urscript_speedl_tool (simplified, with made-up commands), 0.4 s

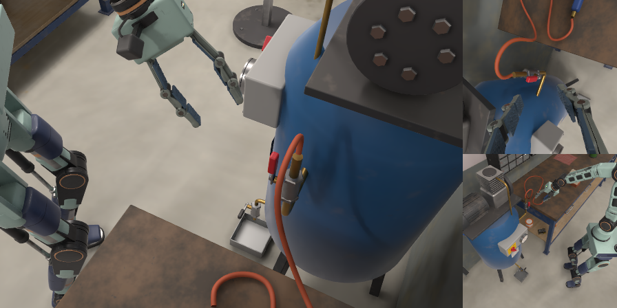R -22 497 479, 51 84 -17, -85 48 -20, 66. Camera 1628, 1 80 61, 100 -2 0

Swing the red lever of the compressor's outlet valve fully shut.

speedl(in_tool([-0.003, -0.030, 0.060, -0.08, 0.09, -0.69]), a=5)
rq_move(132)
